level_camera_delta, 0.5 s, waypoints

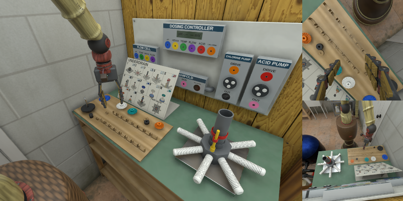R -204 395 589, 1 100 0, -97 1 -23, 68. Base. Camera 571, -2 56 83, 100 3 0

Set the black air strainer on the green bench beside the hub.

R316567578500466501500 B500500500
